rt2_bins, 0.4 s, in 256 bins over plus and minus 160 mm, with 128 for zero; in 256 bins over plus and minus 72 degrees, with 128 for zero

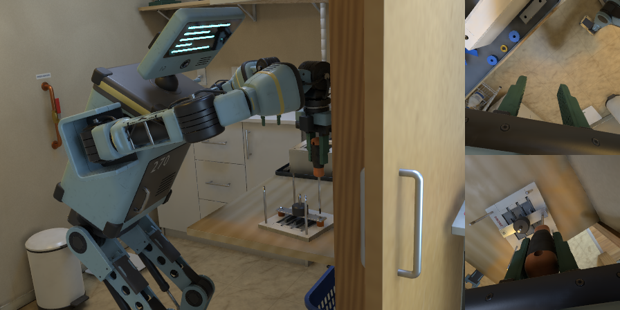R 609 -90 197, 1 0 -100, 84 -55 0, 31. L 289 468 168, -1 0 -100, -90 -44 1, 46. Base. Camera 913 -1280 542, -40 88 -26, 92 40 -7

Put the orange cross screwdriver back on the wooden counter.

0 109 134 166 128 128 136 255 128 128 128 128 128 128 147 128 128 128
